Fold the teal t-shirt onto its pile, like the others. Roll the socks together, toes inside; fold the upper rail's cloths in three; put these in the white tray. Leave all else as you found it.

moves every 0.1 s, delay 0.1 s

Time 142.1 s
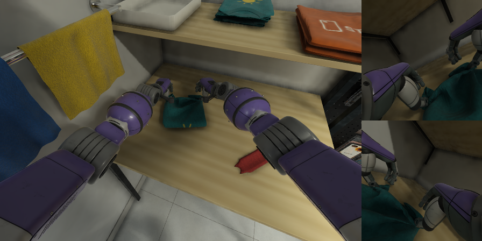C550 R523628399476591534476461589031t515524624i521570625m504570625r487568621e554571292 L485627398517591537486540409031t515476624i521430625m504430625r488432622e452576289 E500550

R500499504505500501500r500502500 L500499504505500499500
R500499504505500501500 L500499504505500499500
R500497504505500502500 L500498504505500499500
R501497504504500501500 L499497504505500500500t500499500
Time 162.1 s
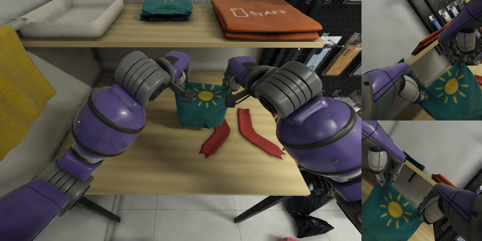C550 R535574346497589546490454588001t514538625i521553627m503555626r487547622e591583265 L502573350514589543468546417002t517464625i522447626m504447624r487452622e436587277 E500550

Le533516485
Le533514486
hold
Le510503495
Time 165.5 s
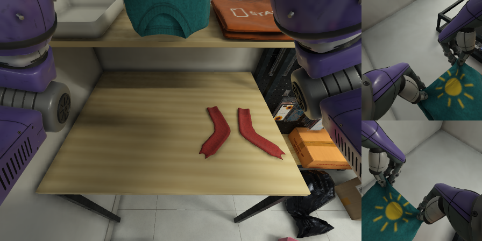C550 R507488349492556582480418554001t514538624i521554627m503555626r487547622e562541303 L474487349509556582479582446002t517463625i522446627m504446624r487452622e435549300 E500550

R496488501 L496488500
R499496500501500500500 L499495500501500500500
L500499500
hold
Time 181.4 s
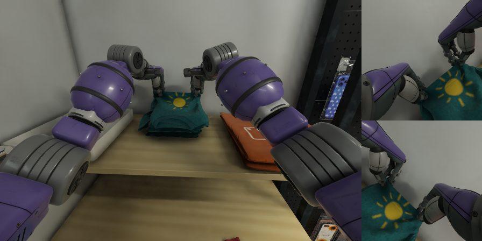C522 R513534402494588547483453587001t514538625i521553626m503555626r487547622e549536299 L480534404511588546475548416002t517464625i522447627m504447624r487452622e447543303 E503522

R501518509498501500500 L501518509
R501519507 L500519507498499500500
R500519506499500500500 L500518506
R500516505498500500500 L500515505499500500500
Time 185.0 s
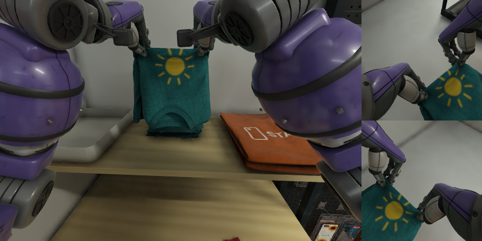C522 R511496351495557582482419556001t514538624i521553626m503555626r487547622e569543296 L477496352513558581477581446002t517463625i522446627m504446624r487452622e430553299 E503522

R500516491 L500516491498500501500
R500518496498500500500 L500518496
R500516498498500500500 L500516498498500500500
R500511498 L500512499
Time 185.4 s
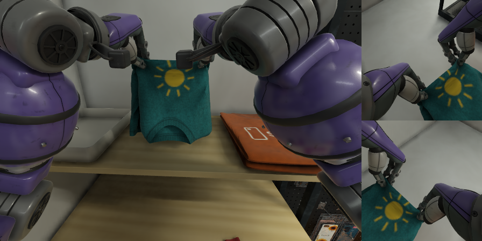C522 R510504347495559580482420558001t514538624i521553626m503555626r487547622e570548295 L477504348512559580477580444002t517463625i522446627m504446624r487452622e428559297 E503522

R500506499499500500500 L500506499
hold
hold
hold
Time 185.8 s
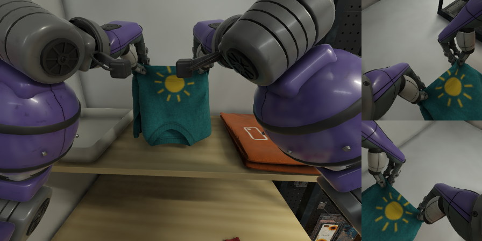C522 R511505346495560580482421558001t514538624i521553626m503555626r487547622e571549295 L477505348512560579477579444002t517463625i522446627m504446624r487452622e427560297 E503522

hold
hold
hold
hold
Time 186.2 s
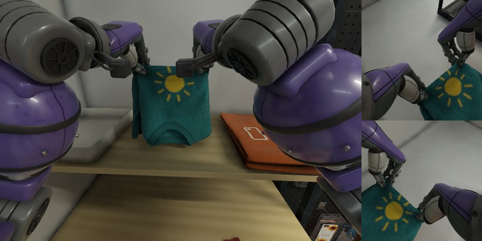C522 R511505346495560580482421559001t514538624i521553626m503555626r487547622e571549295 L477505348512560579477579444002t517463625i522446627m504446624r487452622e428560297 E503522

hold
hold
hold
hold
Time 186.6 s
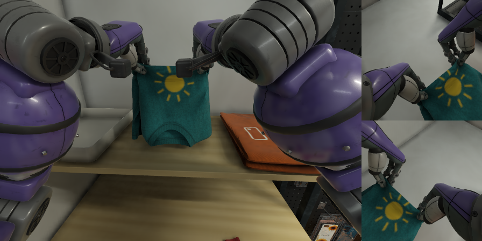C522 R510505346495560580482421559001t514538624i521553626m503555626r487547622e571549295 L477505348512560579477579444002t517463625i522446627m504446624r487452622e427560297 E503522

hold
hold
hold
hold
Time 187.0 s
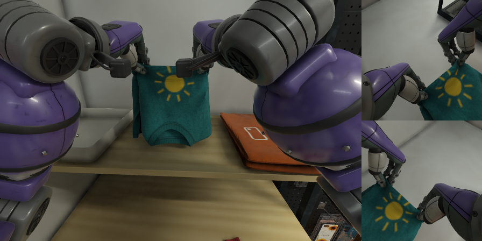C522 R510505346495560580482421559001t514538624i521553626m503555626r487547622e571549295 L477505348512560579477579444002t517463625i522446627m504446624r487452622e427560297 E503522

hold
hold
hold
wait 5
R500501504 L499500503499500500500
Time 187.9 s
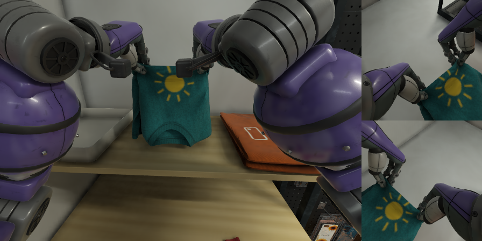C522 R510505346495560580482421559001t514538624i521553626m503555626r487547622e571549295 L477505348512560579477579444002t517463625i522446627m504446624r487452622e427560297 E503522

R500501508499500500500 L499501508
R500501512498500500500 L500501513498501500500
R500501515497500500500e500496501 L500502516
R500502518497500500500e500496501 L500501517498500500500
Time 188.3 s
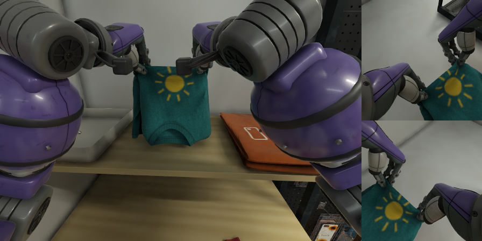C522 R510506350495562579482422560001t514538624i521553626m503555626r487547622e570549295 L477506352513562578476578442002t517463625i522446627m504446624r487452622e428560297 E503522

R501502518498500500500 L500502517497500501500
R500501517498500500500 L500501517497500501500
R500502517498500500500 L500502517498500500500
R500502517497500500500 L500502518497500500500
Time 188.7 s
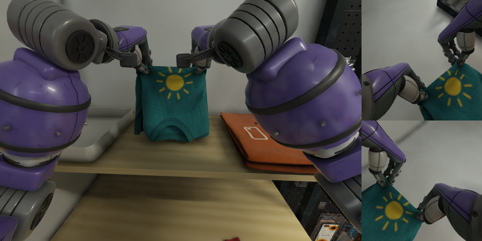C522 R510506357496565576482425563001t514538624i521553626m503555626r487547622e569547295 L477506359512565575476575439002t517463625i522446627m504446624r487452622e429558298 E503522

R501503518497500501500 L501503518497500500500
R501502518497500501500 L501503517497500500500
R501503517497500500500 L501504517497500500500
R501503517497500500500 L500503517497500500500
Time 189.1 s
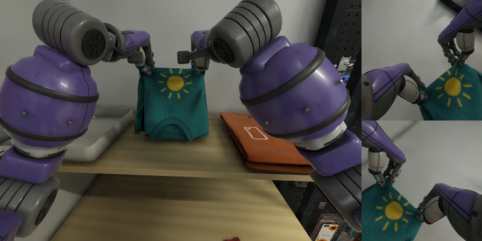C522 R511508365495568573483428567001t514538624i521553626m503555626r487547622e567547296 L477508366512568572476572435002t517463625i522446627m504446624r487452622e431557299 E503522

R501504517496500500500 L501504517497500500500
R501504517496500500500 L501504517496500500500
R501505516497500500500 L501504517496500500500
R501506517496500501500 L500505517496500500500
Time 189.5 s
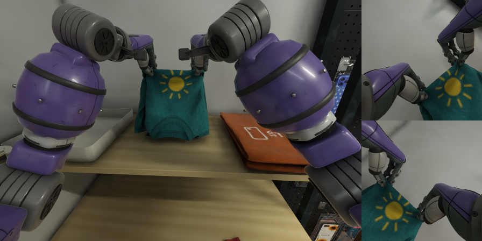C522 R511509372495572569483432571001t514538624i521553626m503555626r487547622e565545296 L478509373512572568476569431002t517464625i522446627m504446624r487452622e433554300 E503522

R501506516496500501500 L501506516496500500500
R501506516496500500500 L501507516496500501500
R501507516496500500500 L501507516496500501500
R501507516496500500500 L500507516496499500500
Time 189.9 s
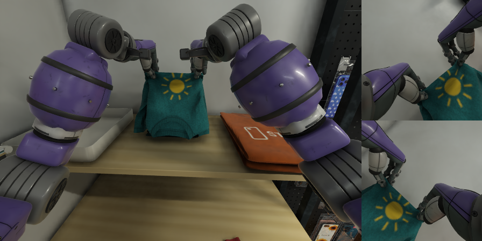C522 R511512378495577564483436575001t514538624i521553626m503555626r487547622e563543297 L478512380512577563475564427002t517464625i522446627m504446624r487452622e435552301 E503522

R501508516496500500500 L500508516496499500500
R501509515496500500500 L501509515496500500500
R501509515496500500500 L501508515496500500500
R501509514496500500500 L501508514497500500500
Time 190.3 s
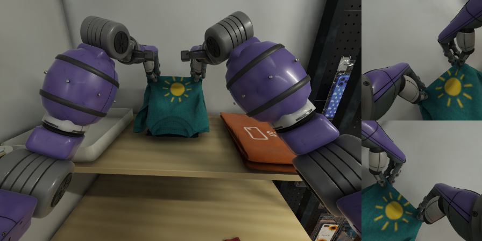C522 R512517386495581559483441579001t514538624i521553626m503555626r487547622e559541298 L478516387511581558476559423002t517464625i522447627m504446624r487452622e439549302 E503522

R500509514496500501500 L501510514496500501500
R501510514496500501500 L500511514496500501500
R501510514496500500500 L500510514496500500500
R501511514497500500500 L501511514497500500500
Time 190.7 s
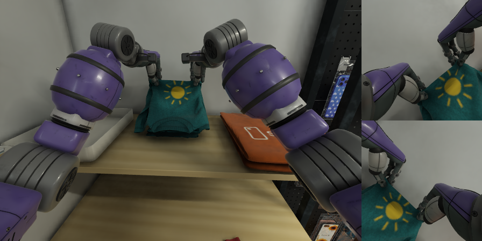C522 R512520391494584554483446582001t514538624i521553626m503555626r487547622e556539298 L479520392511584554475555420002t517464625i522447627m504446624r487452622e440547302 E503522

R501511513498500500500 L501511513497500500500
R501512512497500500500 L501512512497500500500
R500512512497500500500 L500512512497500500500
R501513512498500500500 L500513512498500500500
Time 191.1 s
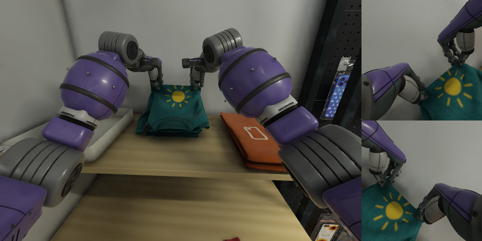C522 R512525396494586550483450585001t514538624i521553626m503555626r487547622e553538298 L479525398511586550475551417002t517464625i522447627m504446624r487452622e443544303 E503522

R501514512498500500500 L500513512498500500500
R501514511498500500500 L501514511498500500500
R501513510498500500500 L501514510498500500500
R500514509498500500500 L500515509498500500500
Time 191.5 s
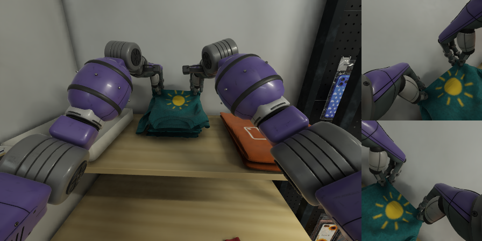C522 R512531401494588548483452586001t514538625i521553626m503555626r487547622e550537298 L479531402511588547475548416002t517464625i522447627m504447624r487452622e445543303 E503522

R500515509498500500500 L500514509498500500500
R501515508 L500515508
R501515508499500500500 L501515508499500501500
R500517508498500500500 L500516508498500501500
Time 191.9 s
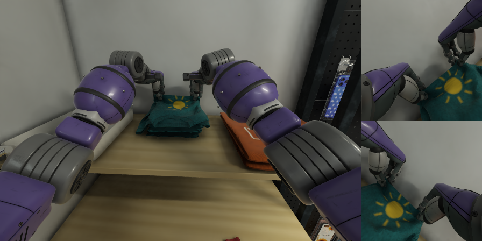C522 R513537404494589546483454587001t514538625i521553626m503555626r487547622e547536298 L479537406511589545475546415002t517464625i522447627m504447624r487452622e447543303 E503522

R500515508e494494499 L500514508
R500513506499501500500e497494499 L500512506
R501508504e498495501 L501509504499500500500
R501506502499500500500 L500507502
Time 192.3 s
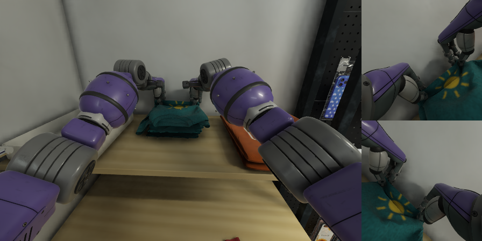C522 R513544407494590544484456588001t514538625i521553626m503555626r487547622e545535298 L479543409511590543474544414002t517464625i522447627m504447624r487452622e449543303 E503522

hold
hold
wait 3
R500500500t504529487i498481492m501493496r500501500 L500500500t502470486i498520491m500505497r500500499
Rt502514494i499493497m501500498r500508500 L500499500t500485493i499508496m500498499r500493500
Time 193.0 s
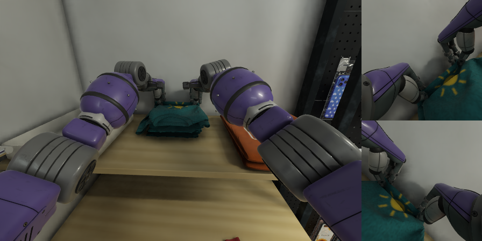C522 R513544407494590543483456588001t514538624i521553626m503555626r487547622e544534298 L479544409511590542475544414002t517464625i522447627m504447624r487452622e449543303 E503522

R500499500t501496499i500509500m501509500r499515500 L500499500t499502499i500492500m500490501r500486500
Rt500489500i499513500m500511500r500517500 Lt499509500i501488500m500488502r500484500
Rt500487500i499515499m500510500 L500498500t499511500i500485499m500490501
R500499500t500488501i500508499m500505500r501506500 Lt499511500i500492498m500495500
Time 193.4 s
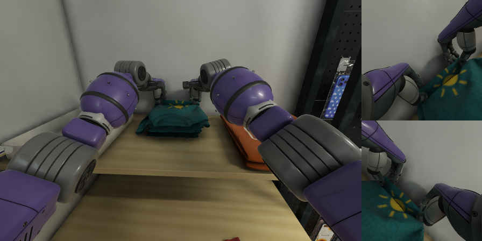C522 R513544407494590543483456588011t515535624i521560626m504562625r487561622e544534298 L479544409511590542475543414012t516465624i521439627m504438625r487439622e449543303 E503522

R500498500t500491500i500502499m500501500 L500498500t499508500i500499499m500499500r500498500
R500496500i500498500 L500497500
R499493500 L500493500
R499489499t500498501 L500489499t500501500i500501500
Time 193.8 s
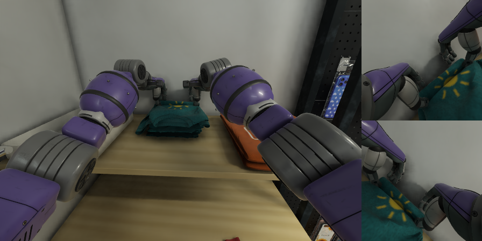C522 R513543407494590543483456588027t515524624i521567625m504567625r488567622e544533298 L479543409511590542475544414028t515476624i521433625m504433625r487433622e450542303 E503522

R500487498t500501501e500489499 L500487498t500497500
R501486497t500504501e504488499 L499486497t500496500
R502484494t500504500e509492499 L498485494
R501481490t500503500 L496481490
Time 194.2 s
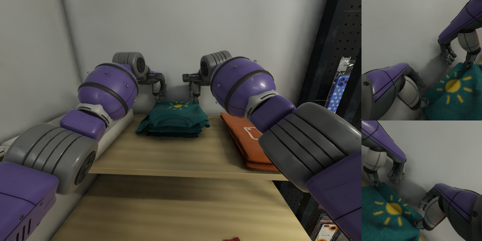C522 R513538407494590543483456588027t515524625i521566626m504567625r488567622e544529298 L479538408511590542475543414026t515475624i521433625m504433625r487433622e450538303 E503522

R501480485500499500500 L494480485500499500500
R499485480500497499500 L492486481500498500500
R498490478500492498500 L490492477501496500500
R497494476501487496500 L489497474502494499500
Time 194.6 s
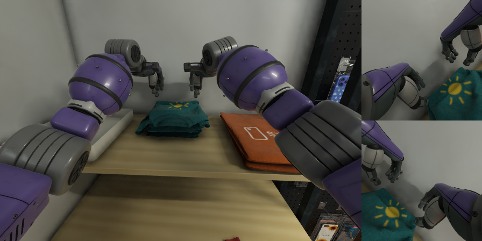C522 R513530400494590544480456588024t515527625i521566626m504567625r488567622e554530298 L476530401510590543476544413025t515473624i521433625m504433625r487433622e444542303 E503522

R496497475501484495500 L488501471502493499500e478526496
R494498474501484495500 L488502471501493499500e479522494
R494499472501484495500 L488503471501492499500
R494499473501484494500 L488503471501492499500
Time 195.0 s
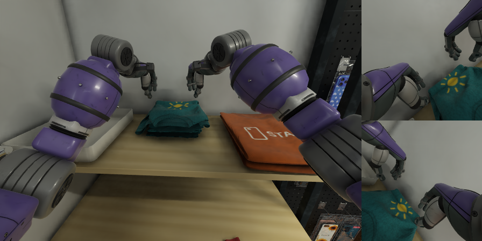C522 R510528389491589544459457580024t515527625i521566626m504567625r488567622e563535297 L471530390506588547486547413025t515473624i521433625m504433625r487433622e436553301 E503522

R495499473501484494500 L488503470501492500500
R494499474501485495500 L488502472502493500500
R495500479501487496500 L490502477501494499500
R497499485500490497500 L493502483500496499500
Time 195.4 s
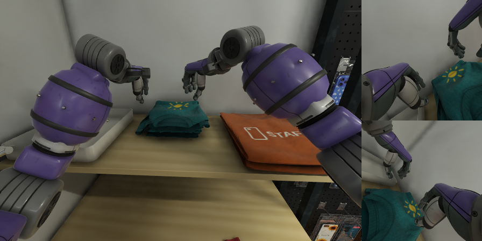C522 R509528379489589543441459570024t515527625i521566626m504567625r488567622e568538296 L467531379502587550495550413025t515473624i521433625m504433625r487433622e431558299 E503522

R499500492 L496501491500498500500
hold
hold
hold
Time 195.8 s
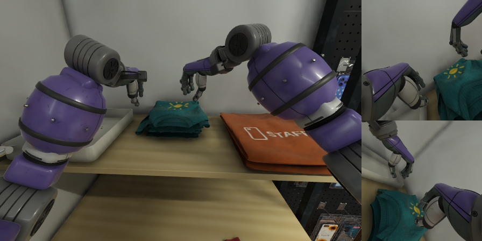C522 R508528375487590543434460564024t515527625i521566626m504567625r488567622e570538295 L465531374501586550498550414025t515473624i521433625m504433625r487433622e429560298 E503522

hold
Le510505502
Le521510503
R500500500 Le527512503
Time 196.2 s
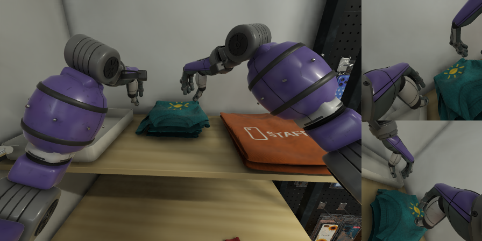C522 R508528375487590542434460564024t515527625i521566626m504567625r488567622e570538295 L465531374501587550498550413025t515473624i521433625m504433625r487433622e431561298 E503522

Le526510502
hold
hold
hold
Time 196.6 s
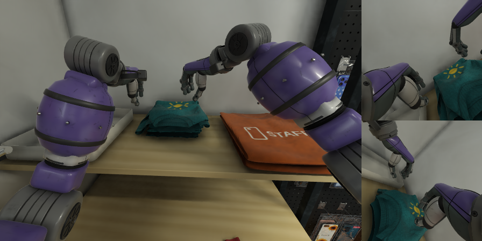C522 R508528375487590542434460564024t515527625i521566626m504567625r488567622e570538295 L465531374501587550498550413025t515473624i521433625m504433625r487433622e440565299 E503522

hold
hold
R495501500500497497500t500496500i500505500m500504500r500504500 L500501498t500501500i500499500m500499500r500498500
R488501499500495494500 L499503495
R481502498501493491500 L497505492
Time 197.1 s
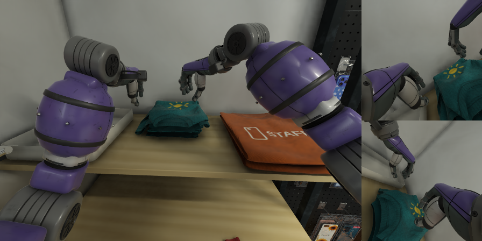C522 R506528375489590542432462562028t515525625i521569626m504569625r488569622e569538296 L465531374501586550498550414025t515473624i521433625m504433625r487432622e440565298 E503522

R476503498501491489500 L496506490
R474504498500490488500r500501500 L497506489500501500500
R473503498500489487500 L497506488
R474504498501489487500 L497506488501501500500
